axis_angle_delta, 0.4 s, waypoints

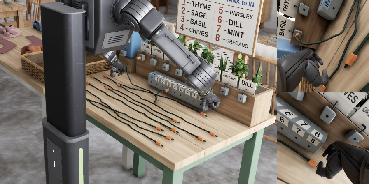R 526 -211 30, 1 9 -100, 99 -11 0, 8, tips 14 24 91, 15 55 91, 5 36 62, -8 34 55, -18 33 50. L 448 382 32, 3 40 -92, -100 7 0, 9, tips 14 -24 91, 15 -55 92, 5 -36 63, -8 -33 56, -18 -32 50. Base. Camera -832 -1236 826, 61 68 -39, 75 -65 4

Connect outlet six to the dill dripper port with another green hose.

right position: -1.0 0.9 -2.0; rotation: -0.01 0.03 -1.00 4.0; gripper: 1.3; thumb: 0.0 -0.3 0.0; index: 0.0 0.3 0.0; middle: 0.0 0.0 0.0; little: 0.0 0.0 0.0
left position: 0.0 0.0 0.0; gripper: 0.9; thumb: -0.1 0.1 0.0; index: -0.1 0.1 0.0; middle: 0.0 0.0 0.0; ring: 0.0 0.0 0.0; little: 0.0 0.0 0.0
